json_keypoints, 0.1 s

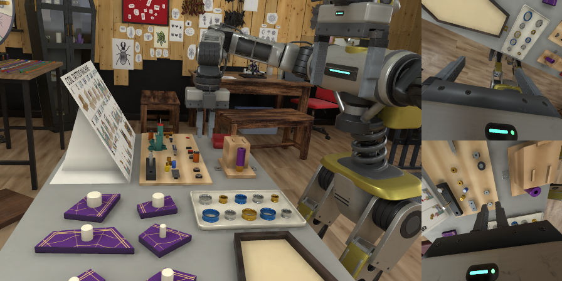R 417 -129 122, -1 0 -100, -98 18 1, 17. L 328 252 319, 0 0 -100, 0 -100 0, 110. Base. Camera 728 706 383, -35 -89 -30, -94 35 7
{"right": {"points": [417.6, -129.1, 242.2, 434.8, -131.9, 122.1, 398.6, -125.2, 122.4]}, "left": {"points": [328.1, 251.5, 439.1, 328.3, 186.6, 319.0, 328.2, 316.6, 319.1]}, "base": [0.0, 0.0, 0.000]}

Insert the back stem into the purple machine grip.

{"right": {"points": [471.9, -140.7, 235.2, 489.5, -143.9, 115.2, 453.3, -137.2, 115.3]}, "left": {"points": [328.2, 251.5, 439.2, 328.3, 186.6, 319.2, 328.3, 316.6, 319.2]}, "base": [-0.1, 0.0, 0.000]}
